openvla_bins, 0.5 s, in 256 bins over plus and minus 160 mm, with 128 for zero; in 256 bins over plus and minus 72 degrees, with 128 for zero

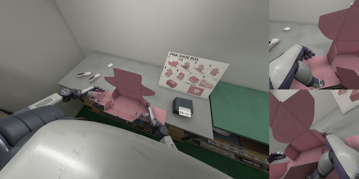R 26 142 677, -92 -21 33, 36 -80 49, 96, tips 15 -36 106, 21 130 107, 4 130 108, -13 131 105, -31 126 81. L -270 48 712, 69 53 49, -25 82 -52, 80, tips 15 1 124, 21 -94 125, 4 -94 125, -12 -95 121, -27 -93 108. Base. Head 21 56. Camera 1532, 0 -57 -82

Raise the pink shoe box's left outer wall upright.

128 128 128 128 128 128 255 128 128 128 128 128 128 128 128 128 128 128 128 128 128 128 144 184 101 122 146 82 213 128 128 128 128 128 128 128 128 128 128 128 128 128 128 128 128 128 128 128 128
